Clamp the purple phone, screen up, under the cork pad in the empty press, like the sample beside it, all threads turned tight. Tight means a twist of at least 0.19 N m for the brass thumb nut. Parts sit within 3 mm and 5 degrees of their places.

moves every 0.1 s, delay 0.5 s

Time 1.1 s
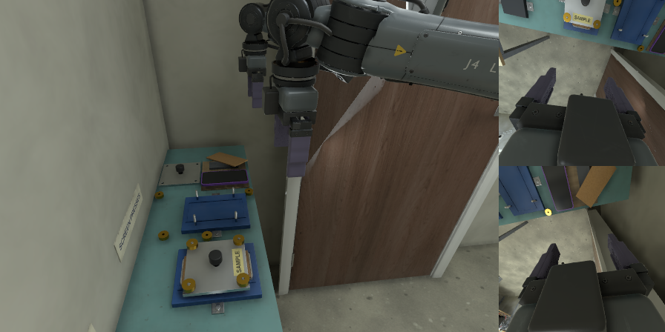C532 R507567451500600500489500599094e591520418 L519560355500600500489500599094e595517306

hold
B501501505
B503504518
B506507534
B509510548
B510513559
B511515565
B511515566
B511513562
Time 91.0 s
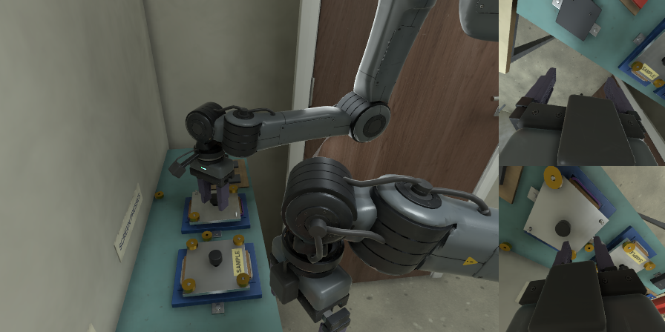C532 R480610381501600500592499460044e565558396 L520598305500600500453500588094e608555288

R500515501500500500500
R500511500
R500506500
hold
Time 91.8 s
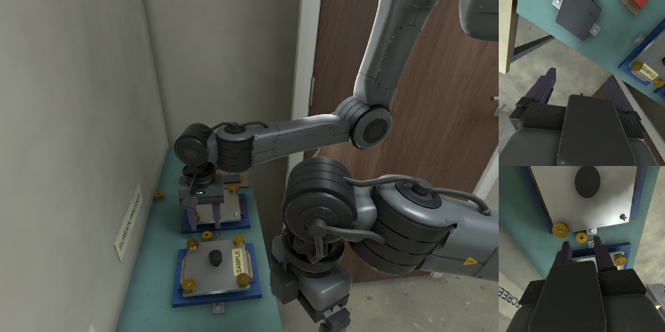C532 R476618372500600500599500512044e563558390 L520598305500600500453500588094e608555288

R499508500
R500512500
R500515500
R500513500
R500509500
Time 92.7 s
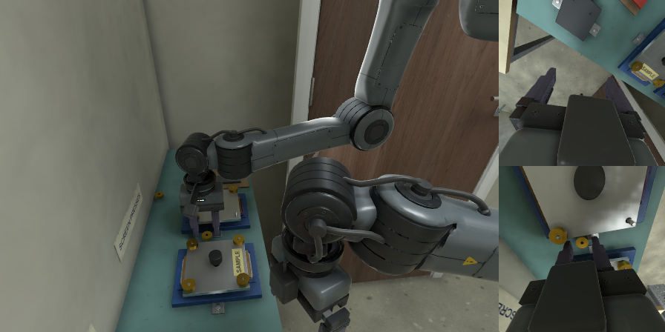C532 R476624372500600500599500511038e563558387 L520598305500600500453500588094e608555288

hold
hold
hold
hold
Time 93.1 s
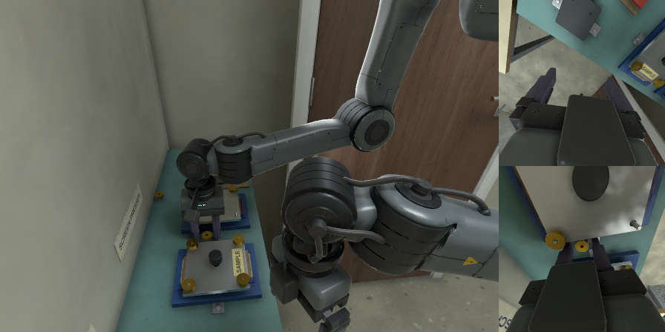C532 R476626372500600500599500511038e563558387 L520598305500600500453500588094e608555288

hold
hold
R500494500
R500486500
R500475500
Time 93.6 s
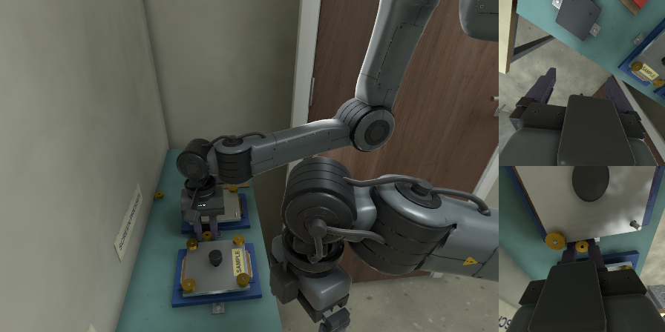C532 R476626372500600500599500511024e563558387 L520598305500600500453500588094e608555288

R499467501500499500500
R498469505500493500500
R497477510500486500500
R495487515500478500500
R494495518500473500500
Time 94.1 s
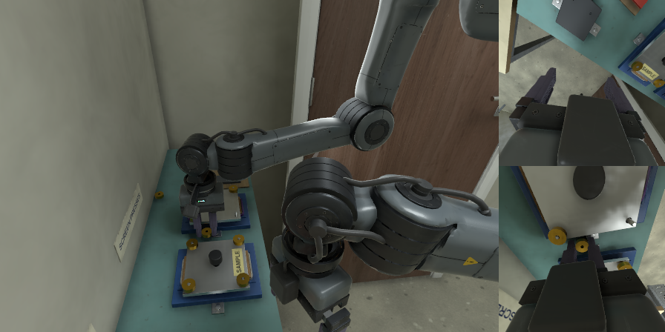C532 R476619372500600500599500511024e563558389 L520598305500600500453500588094e608555288

R493498520500471500500
R493499521500470500500
R493500520500470500500
R493500520501469500500
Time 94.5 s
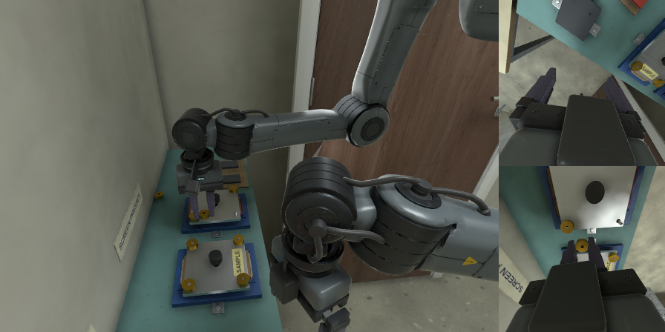C532 R475609377500600500595500532024e563558393 L520598305500600500453500588094e608555288

R493500520501469500500
R493500521500470500500
R493500521500470500500
R494500520500470500500
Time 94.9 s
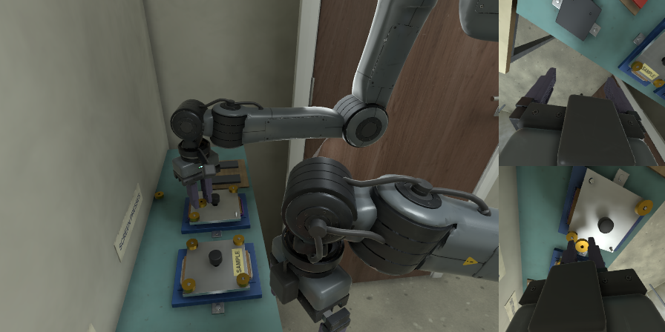C532 R472608386500600500571500571024e562558392 L520598305500600500453500588094e608555288

R494500520500470500500
R493500520500470500500
R493502520500472500500
R494504518500475500500
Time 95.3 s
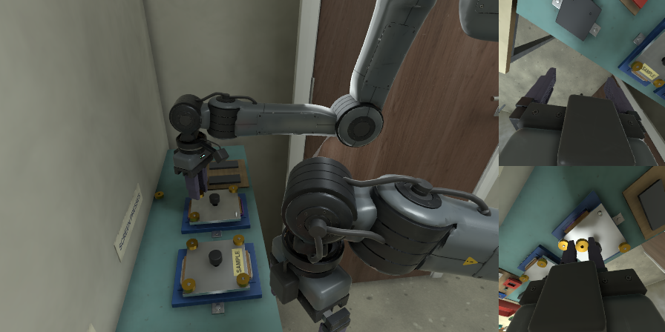C532 R469608395500600500531500595024e559557392 L520598305500600500453500588094e608555288

R497507511501484500500
R499509504
R501508500500499500500
R500503500
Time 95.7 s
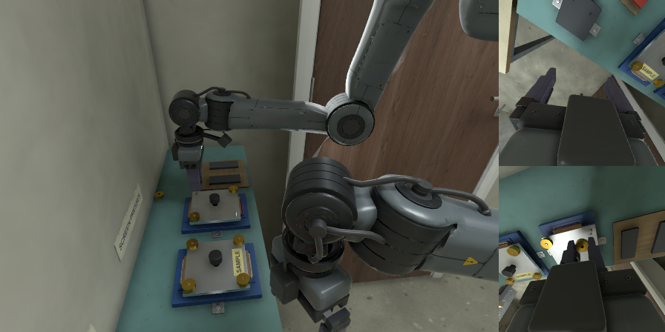C532 R466609404500600500485500599024e555556392 L520598305500600500453500588094e608555288

hold
hold
R500500500
hold
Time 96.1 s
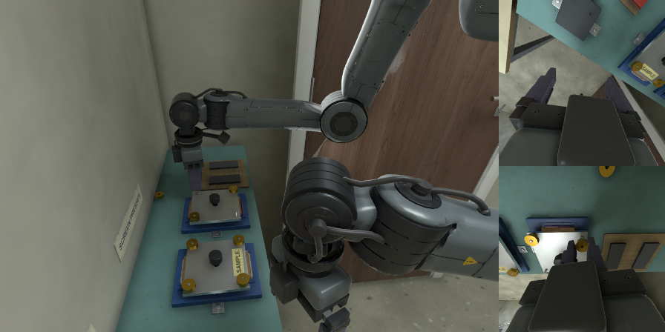C532 R465612406500600501471499596024e554556394 L520598305500600500453500588094e608555288

hold
R499502500
R499504500
R499505500
R500504500
R500502500
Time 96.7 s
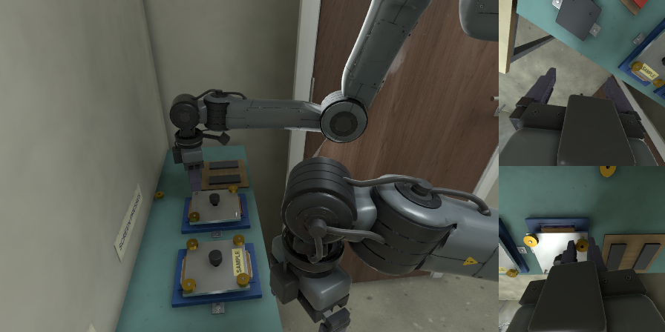C532 R465612406500600500471500596024e554556394 L520598305500600500453500588094e608555288

hold
hold
R500502500
R500504500
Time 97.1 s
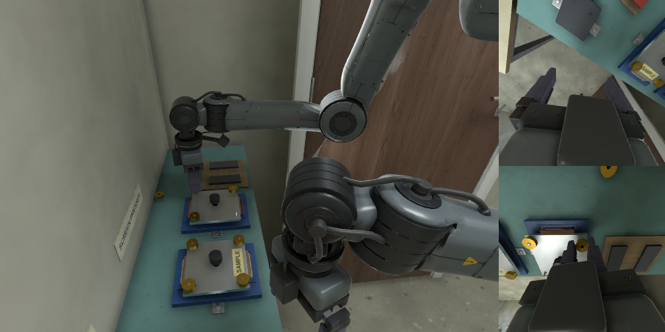C532 R465614406500600500471500596024e553556395 L520598305500600500453500588094e608555288

R500504500
R500504500500503500500
R500503500500522500500
R500501500500542500500
R500501500500551500500
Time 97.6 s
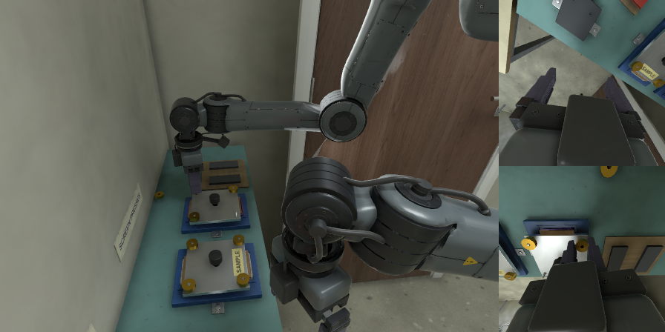C532 R465615406500600500471500596024e553556395 L520598305500600500453500588094e608555288

R500501500500552500500
R500501500500553500500
R500501500500553500500
R500501500500553500500
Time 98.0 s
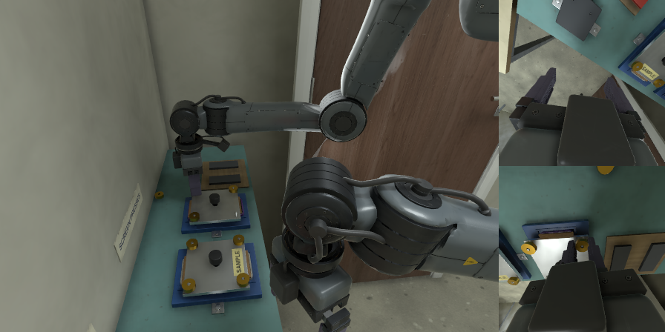C532 R465616406500600500494500600024e554556395 L520598305500600500453500588094e608555288

R500501500500553500500
R500501500500553500500
R500501500500553500500
R500501500500552500500e497499498
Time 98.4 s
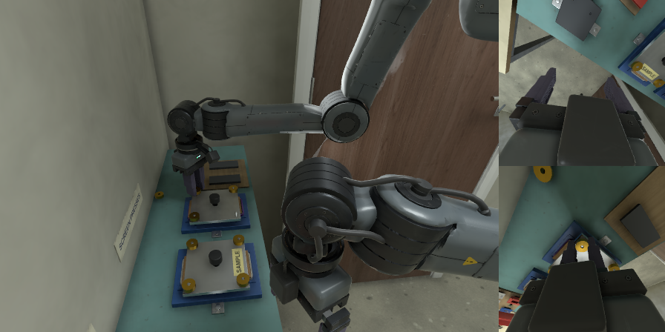C532 R465616407500600500567500574024e554556394 L520598305500600500453500588094e608555288

R500501500500553500500
R500501500500553500500
R500501500500552500500
R500501499500553500500
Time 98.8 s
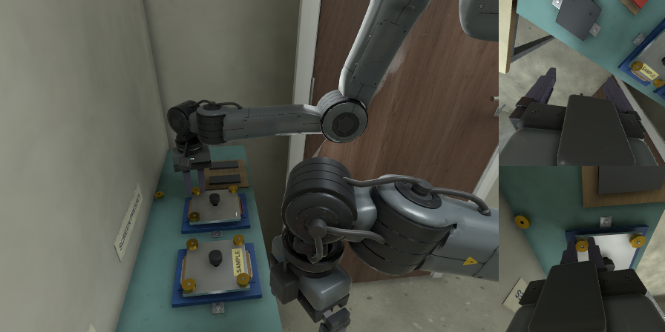C532 R465616407500600500600500503024e551556393 L520598305500600500453500588094e608555288

R500501499500553500500
R500501499500553500500
R500501499500553500500e488496493
R500501499500552500500e494497495
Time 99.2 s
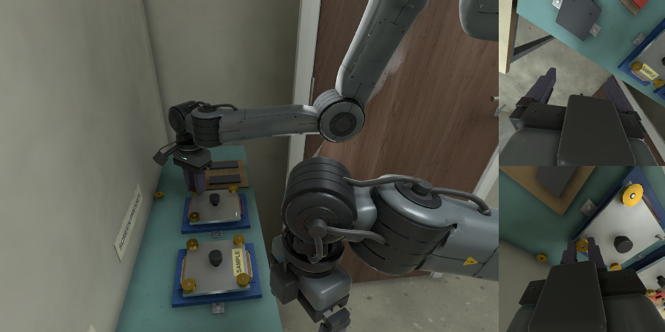C532 R465616407500600500572500430024e549555392 L520598305500600500453500588094e608555288

R500501500500549500510e495498495
R500501500500531500508
hold
hold
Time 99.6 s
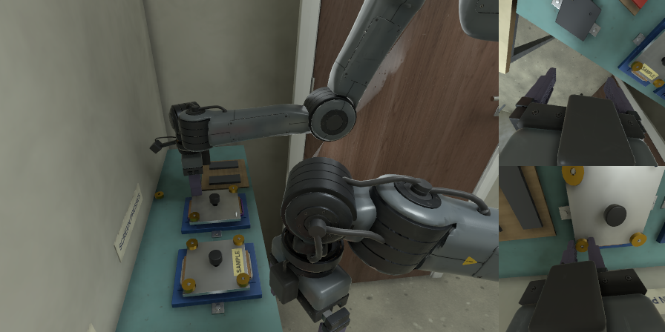C532 R465616406500600500499500400024e543553390 L520598305500600500453500588094e608555288

hold
hold
hold
hold
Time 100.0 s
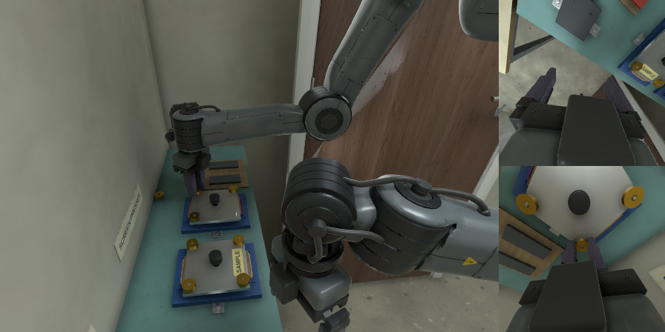C532 R465617406500600500445500416034e541552388 L520598305500600500453500588094e608555288

R499500500500477500500
R499500500500454500500
R501500501500447500500
R501500500500446500500
R500500500500446501500
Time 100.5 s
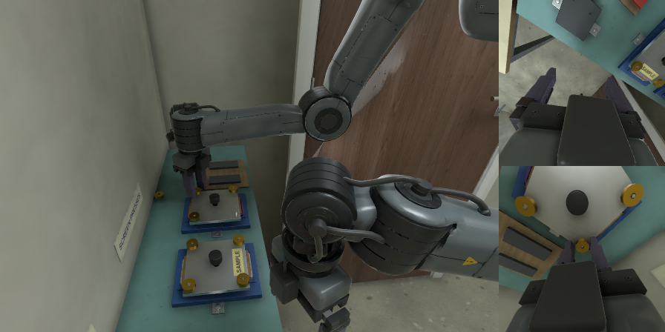C532 R465617406500600500446500416032e541552388 L520598305500600500453500588094e608555288

R500501500499446501500
R500501500500446500500
R500500500500446500500
R500500500499446500500
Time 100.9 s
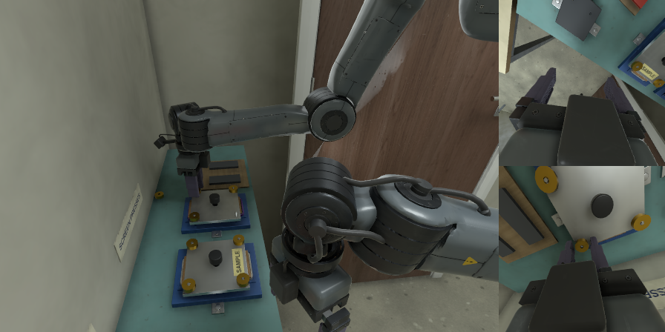C532 R465617406501600500508500400032e547554392 L520598305500600500453500588094e608555288

R500500500499446500500
R500501500500446500500
R500501500500447500500
R500500500499446500500
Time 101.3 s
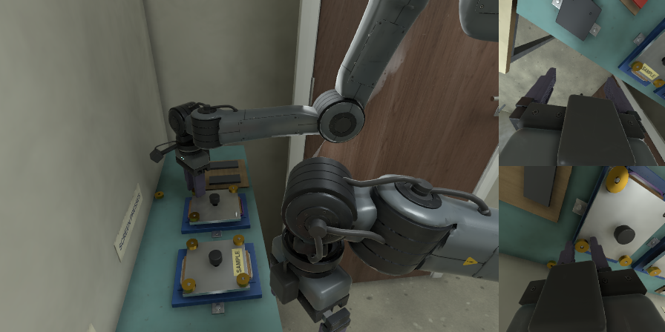C532 R465617406500600501580500440032e552556393 L520598305500600500453500588094e608555288

R499500500499446500500
R499500499500446500500
R499500500500446501500
R500500500499446500500
